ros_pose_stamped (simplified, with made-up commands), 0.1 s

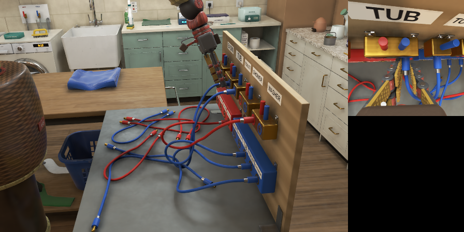R 836 87 265, 36 -21 -91, -1 -97 23, 16. Base. Camera 593 -994 664, 5 90 -44, 100 -8 -4
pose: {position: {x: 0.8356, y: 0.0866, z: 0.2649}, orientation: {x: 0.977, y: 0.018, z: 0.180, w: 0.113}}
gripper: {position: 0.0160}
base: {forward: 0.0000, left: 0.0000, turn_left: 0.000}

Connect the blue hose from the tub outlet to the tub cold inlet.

pose: {position: {x: 0.8370, y: 0.0857, z: 0.2665}, orientation: {x: 0.976, y: 0.018, z: 0.182, w: 0.116}}
gripper: {position: 0.0312}
base: {forward: -0.0002, left: -0.0001, turn_left: 0.000}
